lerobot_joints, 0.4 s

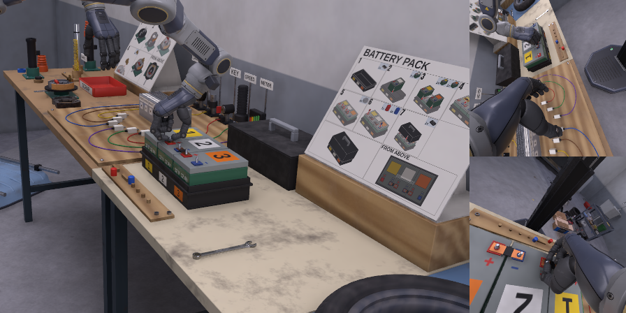R joints 8 77 -124 36 -46 89 36, 481 -118 103, 0 0 -100, -96 28 0, 0, tips 18 35 105, 19 56 108, 6 43 69, -10 41 62, -21 40 56. L joints 68 67 -79 99 85 -88 -47, 420 271 251, -7 25 -97, -25 93 26, 85, tips 15 3 124, 21 -97 125, 4 -97 125, -12 -98 122, -27 -94 107. Torso joints 686. Base. Camera -90 -1344 534, 50 80 -32, 86 -51 6
{"right_j1.pos": 7.8, "right_j2.pos": 76.6, "right_j3.pos": -123.5, "right_j4.pos": 35.6, "right_j5.pos": -45.6, "right_j6.pos": 89.0, "right_j7.pos": 35.9, "right_grip.pos": 0, "right_thumb_x.pos": 17.6, "right_thumb_y.pos": 35.3, "right_thumb_z.pos": 105.2, "right_index_x.pos": 18.6, "right_index_y.pos": 56.0, "right_index_z.pos": 107.5, "right_middle_x.pos": 6.4, "right_middle_y.pos": 43.4, "right_middle_z.pos": 69.4, "right_ring_x.pos": -9.8, "right_ring_y.pos": 40.8, "right_ring_z.pos": 61.5, "right_little_x.pos": -20.8, "right_little_y.pos": 39.7, "right_little_z.pos": 55.9, "left_j1.pos": 68.1, "left_j2.pos": 67.1, "left_j3.pos": -79.3, "left_j4.pos": 99.0, "left_j5.pos": 84.7, "left_j6.pos": -88.4, "left_j7.pos": -47.2, "left_grip.pos": 88, "left_thumb_x.pos": 15.1, "left_thumb_y.pos": 3.0, "left_thumb_z.pos": 124.3, "left_index_x.pos": 21.1, "left_index_y.pos": -96.5, "left_index_z.pos": 125.3, "left_middle_x.pos": 3.8, "left_middle_y.pos": -97.0, "left_middle_z.pos": 125.3, "left_ring_x.pos": -12.5, "left_ring_y.pos": -97.6, "left_ring_z.pos": 121.7, "left_little_x.pos": -27.4, "left_little_y.pos": -94.5, "left_little_z.pos": 107.2, "t1.pos": 685.5, "forward.pos": 0.0, "left.pos": 0.0, "turn_left.pos": 0.0}

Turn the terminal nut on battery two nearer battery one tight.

{"right_j1.pos": 25.2, "right_j2.pos": 78.1, "right_j3.pos": -121.6, "right_j4.pos": 53.9, "right_j5.pos": -39.4, "right_j6.pos": 65.0, "right_j7.pos": 68.7, "right_grip.pos": 0, "right_thumb_x.pos": 17.8, "right_thumb_y.pos": 39.9, "right_thumb_z.pos": 103.4, "right_index_x.pos": 19.6, "right_index_y.pos": 50.0, "right_index_z.pos": 104.4, "right_middle_x.pos": 6.4, "right_middle_y.pos": 43.4, "right_middle_z.pos": 65.4, "right_ring_x.pos": -9.8, "right_ring_y.pos": 40.8, "right_ring_z.pos": 58.5, "right_little_x.pos": -20.8, "right_little_y.pos": 39.7, "right_little_z.pos": 53.9, "left_j1.pos": 68.1, "left_j2.pos": 67.1, "left_j3.pos": -79.3, "left_j4.pos": 99.0, "left_j5.pos": 84.7, "left_j6.pos": -88.4, "left_j7.pos": -47.3, "left_grip.pos": 89, "left_thumb_x.pos": 15.2, "left_thumb_y.pos": 3.4, "left_thumb_z.pos": 123.6, "left_index_x.pos": 21.2, "left_index_y.pos": -96.7, "left_index_z.pos": 125.2, "left_middle_x.pos": 3.7, "left_middle_y.pos": -97.0, "left_middle_z.pos": 125.0, "left_ring_x.pos": -12.4, "left_ring_y.pos": -97.7, "left_ring_z.pos": 121.6, "left_little_x.pos": -28.2, "left_little_y.pos": -97.4, "left_little_z.pos": 105.8, "t1.pos": 685.5, "forward.pos": 0.0, "left.pos": -0.1, "turn_left.pos": 0.0}
